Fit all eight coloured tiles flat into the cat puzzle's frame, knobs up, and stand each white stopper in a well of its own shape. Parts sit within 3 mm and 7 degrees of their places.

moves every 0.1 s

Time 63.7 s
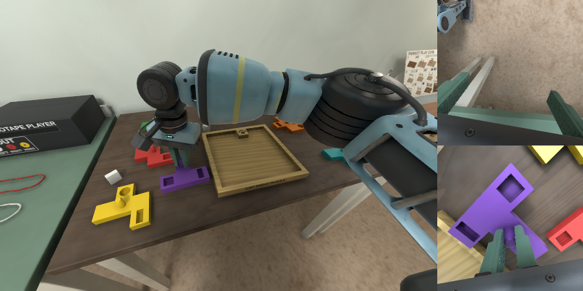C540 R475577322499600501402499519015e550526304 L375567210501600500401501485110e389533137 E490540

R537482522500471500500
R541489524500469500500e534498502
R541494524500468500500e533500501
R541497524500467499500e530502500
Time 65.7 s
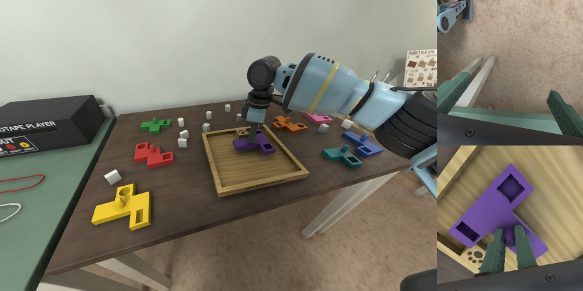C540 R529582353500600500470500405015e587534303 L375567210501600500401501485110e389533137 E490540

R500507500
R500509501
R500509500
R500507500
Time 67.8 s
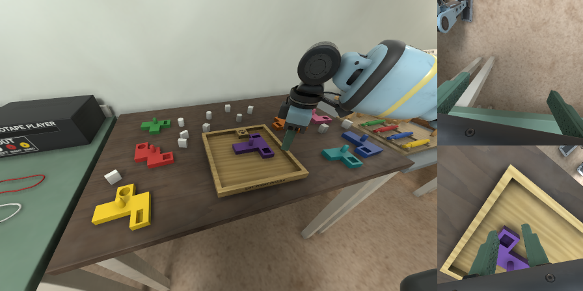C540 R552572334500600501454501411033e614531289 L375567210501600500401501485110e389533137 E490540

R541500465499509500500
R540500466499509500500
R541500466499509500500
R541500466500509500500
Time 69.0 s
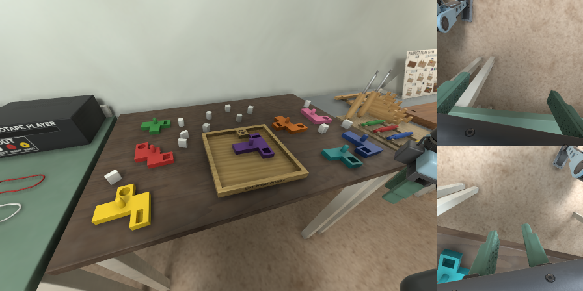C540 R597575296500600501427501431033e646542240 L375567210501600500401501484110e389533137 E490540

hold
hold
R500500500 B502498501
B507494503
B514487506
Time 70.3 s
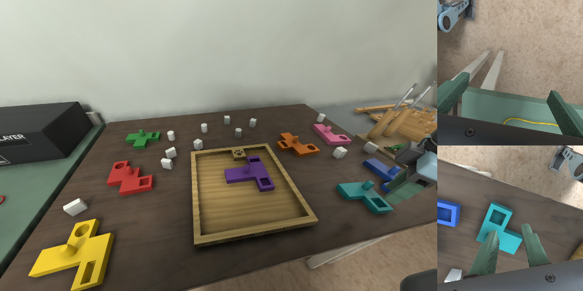C540 R597576296500600501427501431033e646542240 L375567210501600500401501484110e389533137 E490540

B524479510
B517484508
B510491505
hold
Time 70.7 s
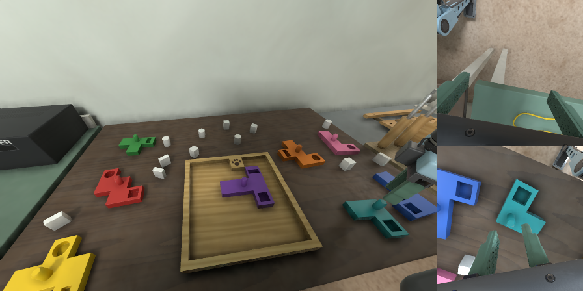C541 R597576296500600501427500431033e645542239 L375567210501600500401501484110e388533136 E490540

hold
hold
hold
hold
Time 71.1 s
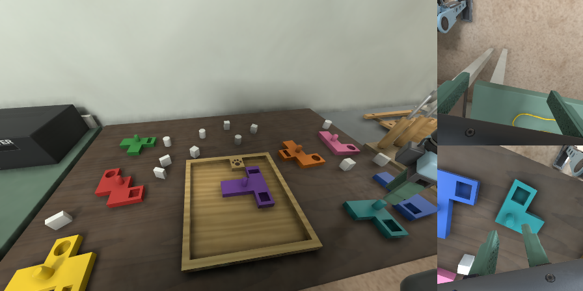C540 R597576296500600501427501431033e646542240 L375567210501600500401501485110e389533137 E490540

R501506499
R501512498
R502517498
R501518499
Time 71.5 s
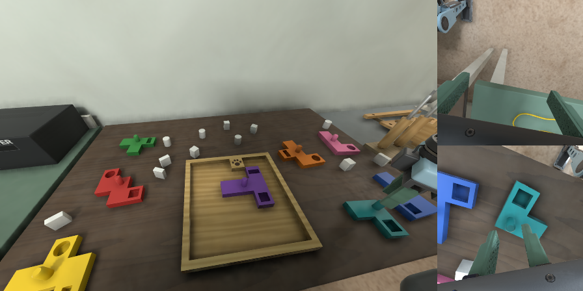C540 R598580295500600501427501431033e646542238 L375567210501600500401501485110e389533137 E490540

R501517500
R500515500
R500512500
R500508500
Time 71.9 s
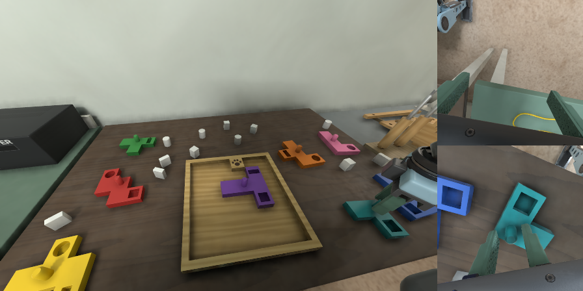C540 R598587295500600501427501431033e647543236 L375567210501600500401501484110e389533137 E490540

R500504500
hold
hold
R500500500499500500467
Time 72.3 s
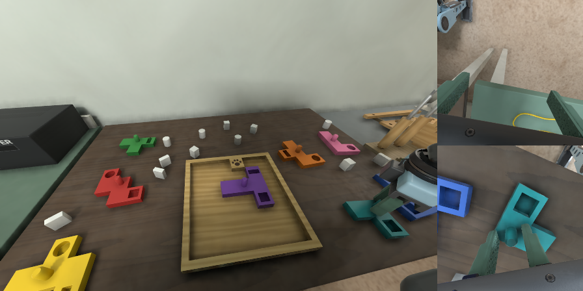C540 R598588295500600501427501431033e647543236 L375567210501600500401501484110e389533137 E490540

hold
hold
hold
hold
hold
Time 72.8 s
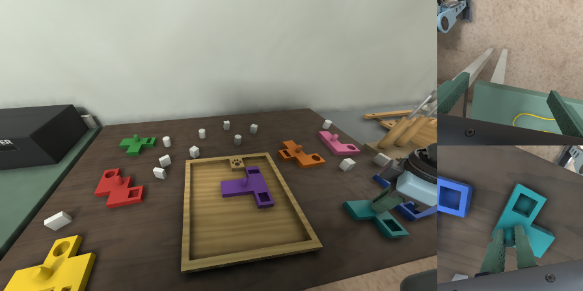C540 R598588295500600500427500431015e646543236 L375567210501600500401501484110e389533137 E490540

R498488500500499500500
R495475501500498500500
R486470504500494500500
R475471507500489500500
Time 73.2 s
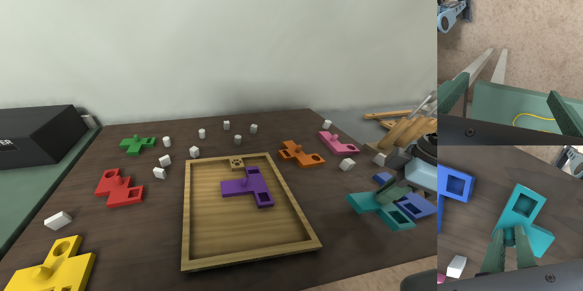C540 R593578297500600500432500426015e646542241 L375567210501600500401501484110e389533137 E490540

R465477509500485500500
R459484510500483500500
R456491511500482500500e480488543
R455495512500482500500e477488543
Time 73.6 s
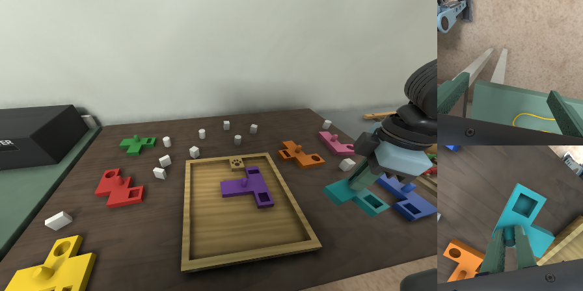C540 R575572301500600500454500411015e639538260 L375568210501600500401501484110e389533137 E490540

R455498513500482500500e475490542
R456500512500482500500e471491540
R456500512501481500500
R456500512501481500500
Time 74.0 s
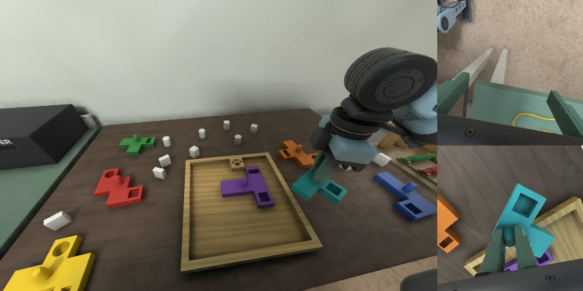C540 R555571307501600501481501402015e627533277 L375567210501600500401501485110e389533137 E490540

R456500512500482500500
R456500512500482500500
R456501512500482501500
R455501512500482501500e461495525
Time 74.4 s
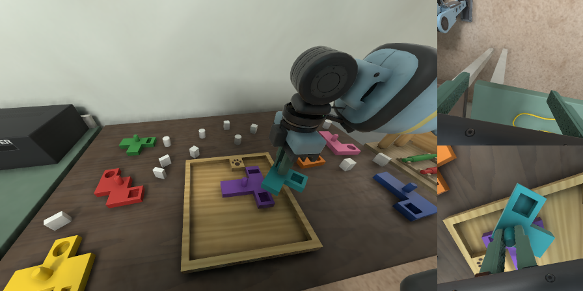C540 R535572312500600500508500400015e610532292 L375567210501600500401501485110e389533137 E490540

R455500512500482500500
R456499512500482500500
R456500512500482500500
R455500512501482500500
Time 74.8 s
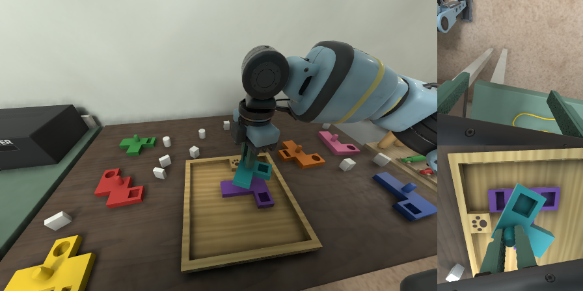C540 R515572318501600500536500407015e591531301 L375567210501600500401501484110e389533137 E490540

R455500511501481501500e459497511
R456501512500481501500e459496508
R456502512500482500500
R456505512501483500500
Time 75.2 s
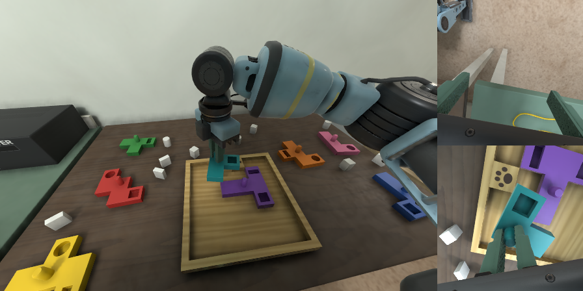C540 R496573323501600500560499420015e572530305 L375567210501600500401501484110e389533137 E490540

R460508511501484501500
R467511509501486501500
R478514506500491501500
R489514503500496500500
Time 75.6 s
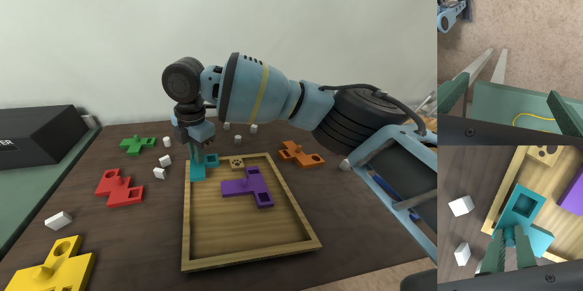C540 R484578326500600500573500432015e557533306 L375567210501600500401501485110e389533137 E490540

R497509501
R500503501
hold
hold
R500502501
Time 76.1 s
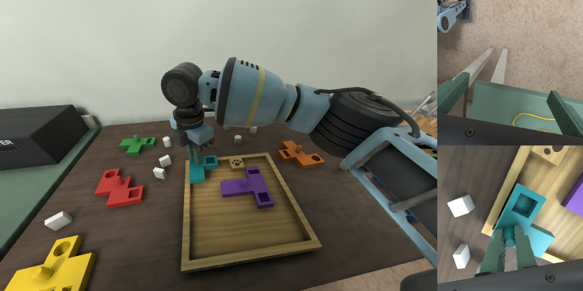C540 R483580327500600501574500432015e556534306 L375567210501600500401501485110e389533137 E490540

R499504501
R499505501
R500506500
R500508500
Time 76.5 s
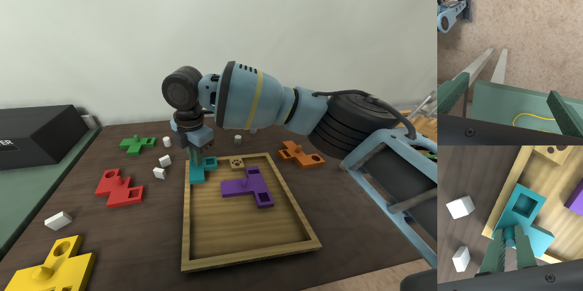C540 R483582327500600501574500432015e556536306 L375567210501600500401501484110e389533137 E490540

R500509500e502500500
R500509500e502500500
R500507500e502502500
Re501502500
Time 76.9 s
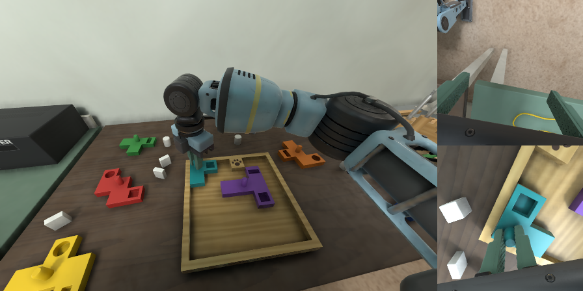C540 R483586327500600501574500432015e557536306 L375567210501600500401501485110e389533137 E490540

hold
hold
R500500500500500500518
hold
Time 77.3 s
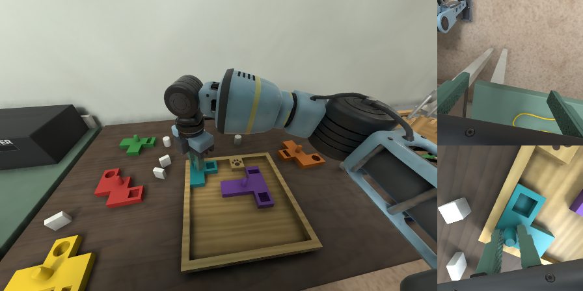C540 R483586327500600501574500432022e557536306 L375567210501600500401501484110e389533137 E490540

hold
hold
R500494500
R501482500
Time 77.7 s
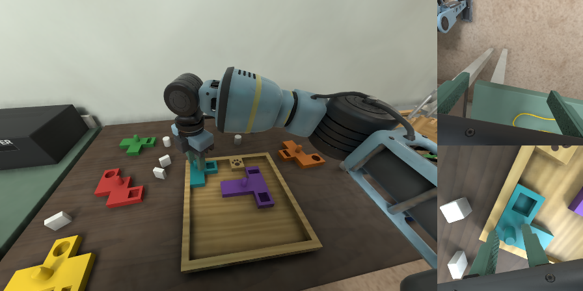C540 R483584327500600501574500432033e557536306 L375567210501600500401501484110e389533137 E490540

R506474501
R514474503
R527480507
R540488510
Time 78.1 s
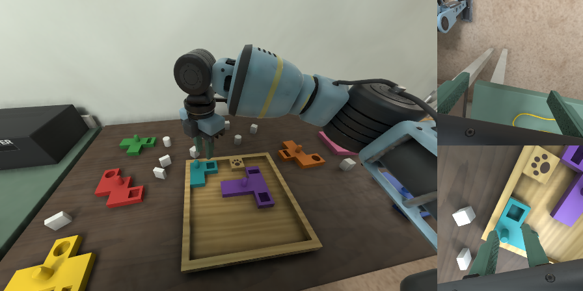C540 R489575328500600501574500432033e562531306 L375567210501600500401501485110e389533137 E490540

R549495511e544498498
R553499512e545500496
R553499512e545502493
R553500512e543504491
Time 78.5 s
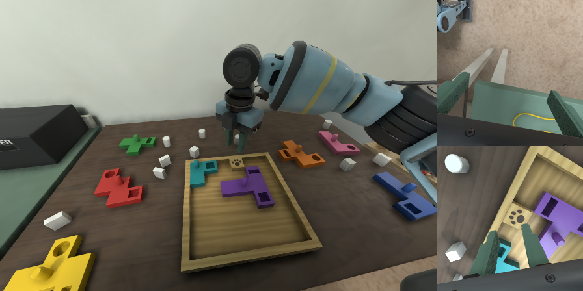C540 R515573334500600501574501432033e582532304 L375567210501600500401501484110e389533137 E490540

R554501513e543504488
R554501513e539504487
R553500512500499500500e537502485
R552500512
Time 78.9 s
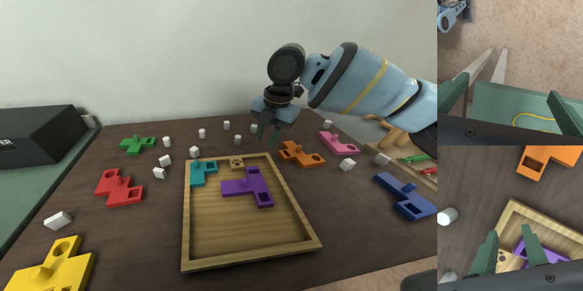C540 R536573339500600501574501433033e600533298 L375567210501600500401501484110e389533137 E490540

R553501513
R553502513
R550505512
R544508511
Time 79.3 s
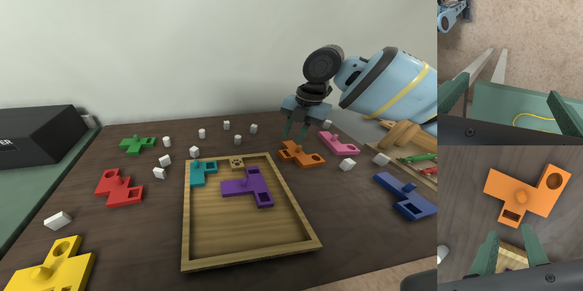C540 R559574344500600500574500433033e612536291 L375567210501600500401501484110e389533137 E490540

R534511509e516503488
R521514505
R511511503
hold
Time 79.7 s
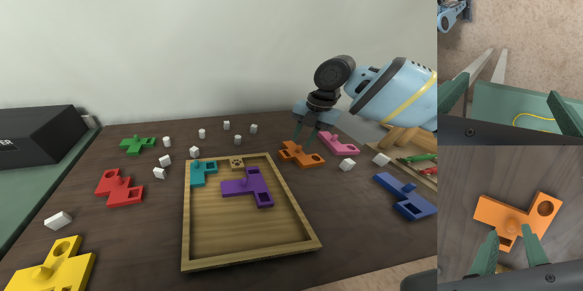C540 R570580347500600500574500433033e617538287 L375567210501600500401501484110e389533137 E490540

hold
hold
R500500500
R500501500
R501507499
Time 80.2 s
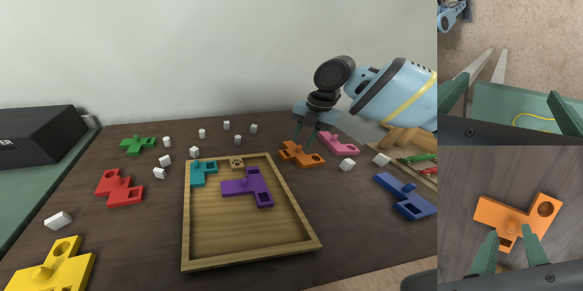C540 R570580347500600501574500433033e617538287 L375567210501600500401501484110e389533137 E490540

R501512499
R501515499
R500516499
R500513500
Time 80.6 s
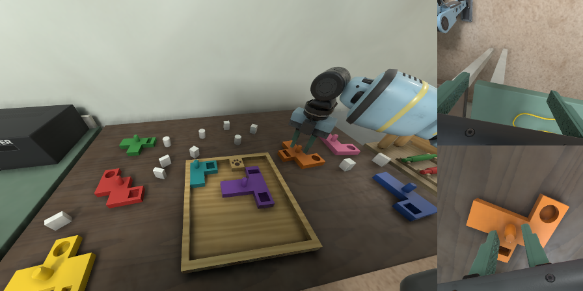C540 R570586346501600501574500433033e618540287 L375567210501600500401501485110e389533137 E490540

R500508500
R500504500
hold
hold
R500500500500500500467
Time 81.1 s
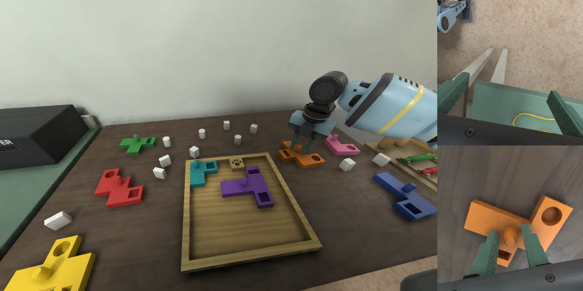C540 R570588346500600501574500433033e618541287 L375567210501600500401501485110e389533137 E490540

hold
hold
hold
hold
hold
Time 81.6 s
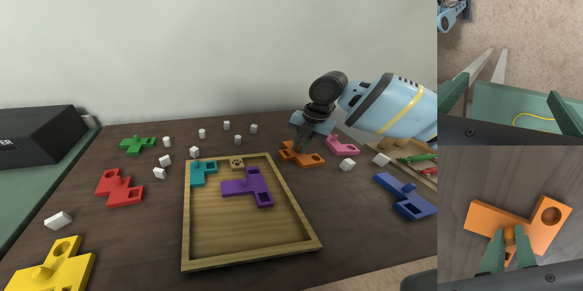C540 R570588346501600501574500433015e618541287 L375567210501600500401501484110e389533137 E490540

R499488500
R497476498500502500500
R489468495500508500500
R480467490499515500500e491484506
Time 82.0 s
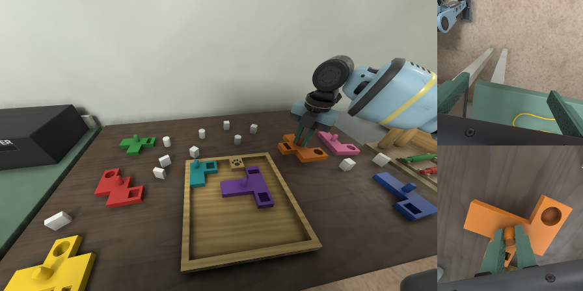C540 R567578345500600501568500427015e617538288 L375567210501600500401501484110e389533137 E490540

R468472486499524500500e486483509
R459480483500530500500
R455488481500533500500
R454494480500534500500
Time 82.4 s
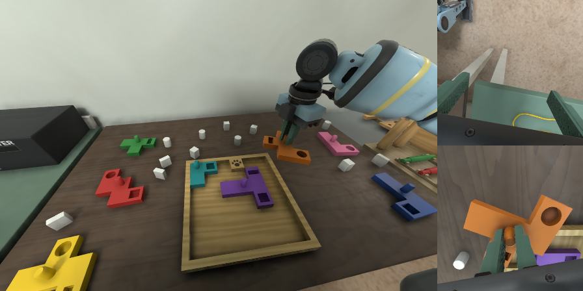C540 R549571338501600501529500404015e610534292 L375568210501600500401501484110e389533137 E490540

R454497480500534500500e476493514
R453499480500535501500e475492513
R454500481500535501500e472493513
R454501480499534500500e470494513
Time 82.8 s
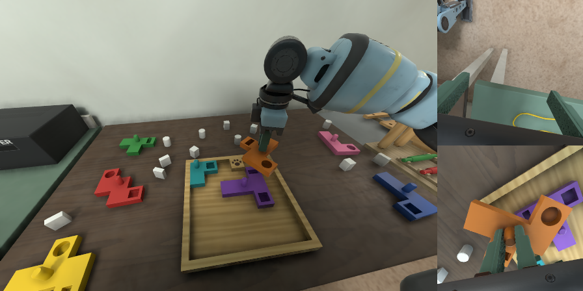C540 R530570330500600501483501401015e599530298 L375567210501600500401501485110e389533137 E490540

R454504480499534500500e467494511
R454506481500534500500
R460511483500530501500
R468515487500524501500
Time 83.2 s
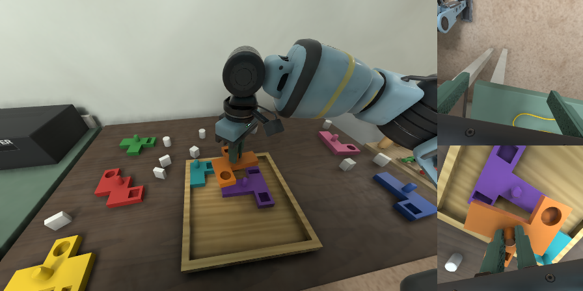C540 R509574321500600500435500424015e584528303 L375567210501600500401501485110e389533137 E490540

R481518492500515500500
R491516497500507500500
R497510499500503501500
hold
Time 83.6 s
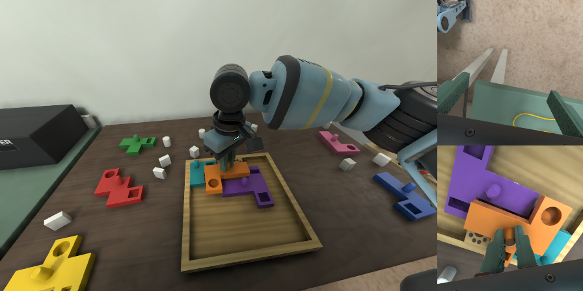C540 R505579319500600500427500431015e580531304 L375567210501600500401501485110e389533137 E490540

hold
hold
R500502500
R500504500
R500505500
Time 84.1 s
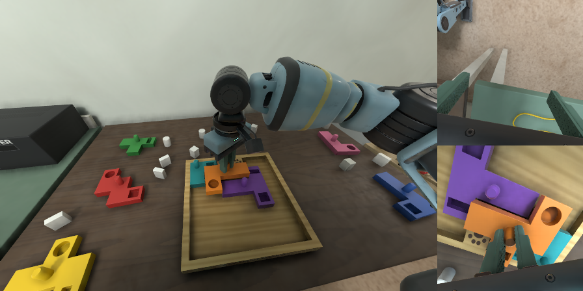C540 R505580319500600500427500431015e580532304 L375567210501600500401501484110e389533137 E490540

R500506500
R500508500
R500509500
R500509500
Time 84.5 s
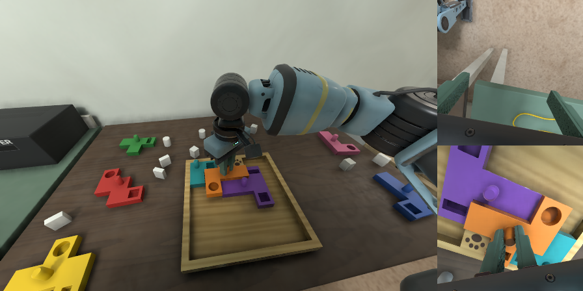C540 R505584319500600500427500431015e580534304 L375567210501600500401501484110e389533137 E490540

R500507500
R500504500
hold
hold
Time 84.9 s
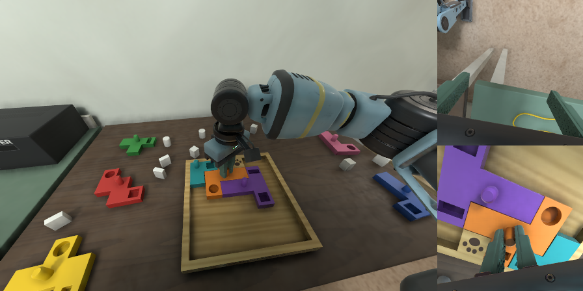C540 R505586319500600500427500431015e580535305 L375567210501600500401501484110e389533137 E490540

R500500500500500500518
hold
hold
hold
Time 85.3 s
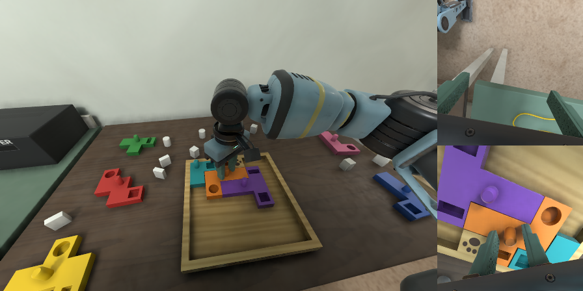C540 R505586319500600500427500431033e580535305 L375567210501600500401501484110e389533137 E490540

R500498500
R500488500e499490499
R501478500
R504472501500501500500
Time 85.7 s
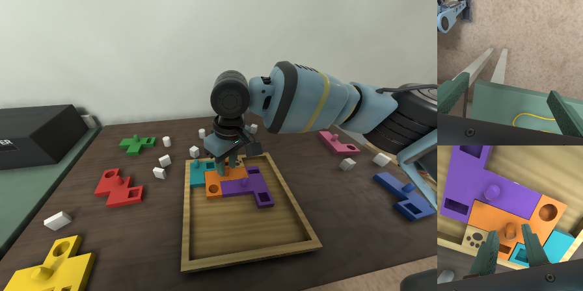C540 R505581319500600500428500431033e580531304 L375567210501600500401501484110e389533137 E490540

R510473504500503500500
R522479510500506500500
R534487514500510500500
R542494517500512500500e534498489
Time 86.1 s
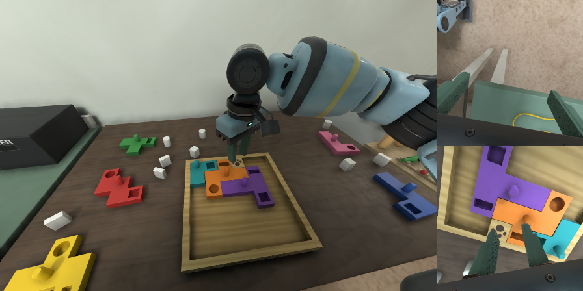C540 R514571323500600500421500438033e588528302 L375567210501600500401501485110e389533137 E490540

R547499519500513500500e536500487
R549500520500514500500e535503486
R549501521500514500500e532506486
R548500521500514500500e528504486
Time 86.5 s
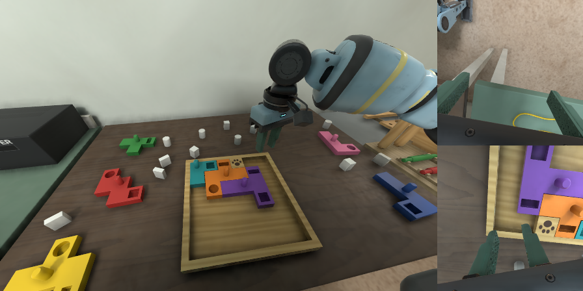C540 R533571331500600500411500453033e603529296 L375567210501600500401501485110e389533137 E490540

R548500520500514500500e525503486
R548500519500513500500e523504486
R548501519500513499500e520504487
R547499520500514499500e517501487
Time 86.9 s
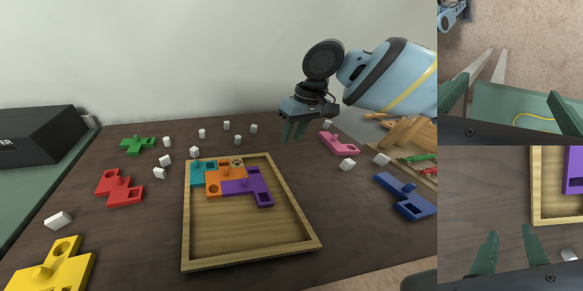C540 R557571340500600500403500475033e613531290 L375567210501600500401501484110e389533137 E490540

R547499521500514500500
R548500521500514500500
R548500520500514500500
R548500520500514500500
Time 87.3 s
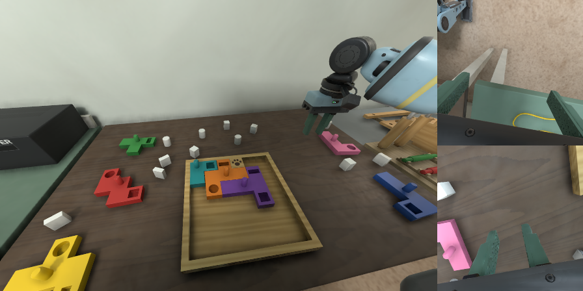C540 R579571349500600499400500497033e618532285 L375567210501600500401501485110e389533137 E490540

R548501520501513500500e504499497
R547503521501513500500e502498498
R546505520501513500500e499499501
R541510518500512499500
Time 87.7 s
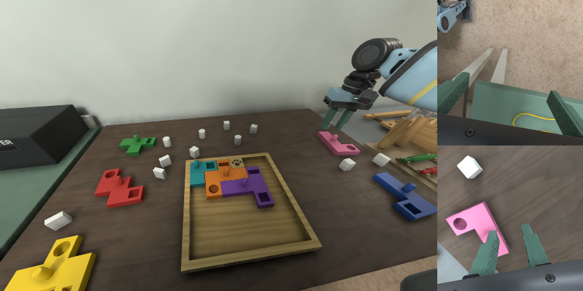C540 R600573358499600500401499517033e619532285 L375567210501600500401501484110e389533137 E490540

R533514515500510499500
R521516511501507500500
R511515506
R504509502
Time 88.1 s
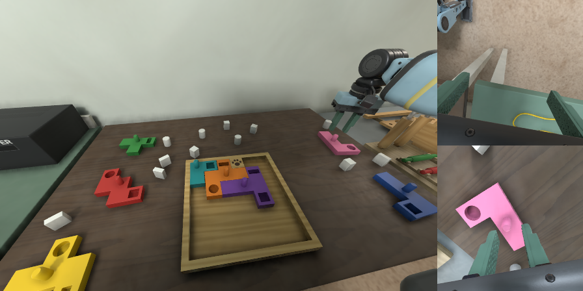C540 R611579362499600500404499528033e618534286 L375567210501600500401501484110e389533137 E490540

R501503500500501499500
hold
R499500500500500500500
R500501500
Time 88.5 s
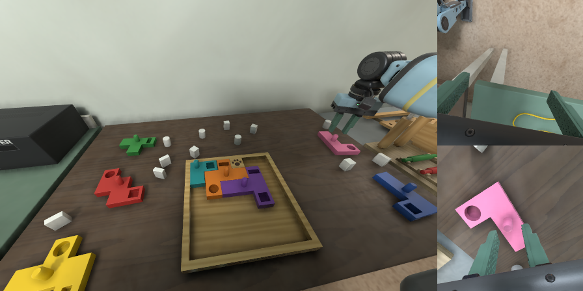C540 R611580362500600500404500528033e618535286 L375567210501600500401501484110e389533137 E490540

R501507499
R502513498
R502516498
R500515499
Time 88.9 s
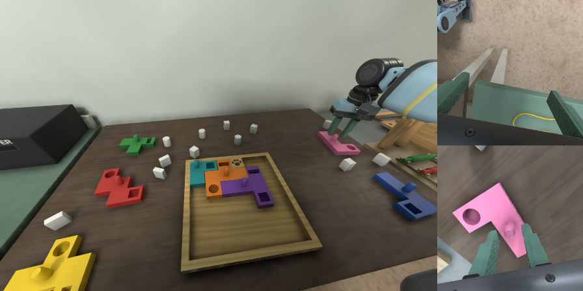C540 R611584362500600500404500528033e619537285 L375567210501600500401501485110e389533137 E490540

R500513500499500499500
R500509500
R500505500500500500500
hold
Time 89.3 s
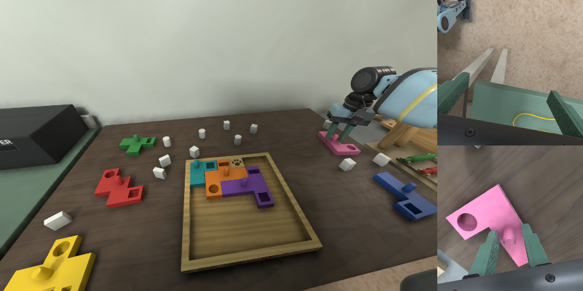C540 R612589361501600499404501528033e620539285 L375567210501600500401501485110e389533137 E490540

hold
R500500500500500500467
hold
hold
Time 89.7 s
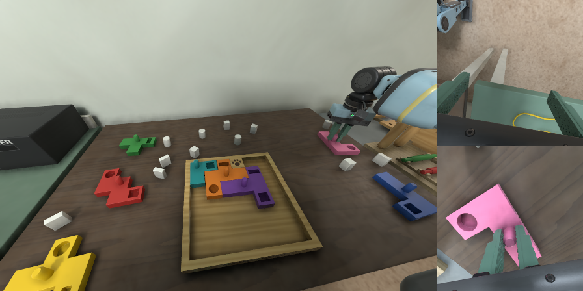C540 R612589362500600500404501528016e620539285 L375567210501600500401501485110e389533137 E490540

hold
hold
hold
R499487499500498500500
R496475497500495500500
